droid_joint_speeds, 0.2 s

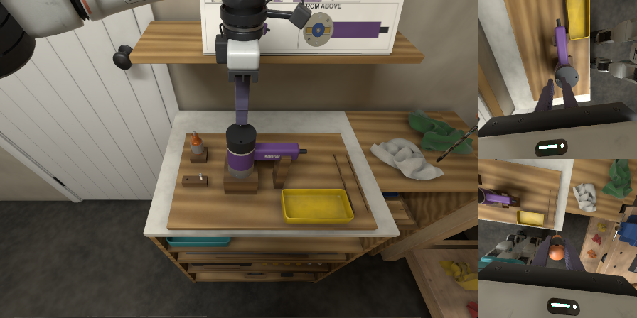R joints 127 64 -96 96 110 -115 -145, 403 -374 391, 0 0 -100, 0 -100 0, 33. L joints 103 5 -94 66 103 -93 -29, 514 -6 248, 0 1 -100, -100 0 0, 20. Torso joints 400. Base. Head 0 52. Camera 145 0 562, 62 0 -79, 0 -100 0

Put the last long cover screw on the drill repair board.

[0.00, 0.01, 0.00, 0.00, 0.00, 0.00, -0.01, 1.00, -0.02, 0.00, -0.01, 0.00, -0.01, 0.01, 0.00, 0.84, 0.000, 0.000, 0.000, 0.00, 0.00, 0.00]
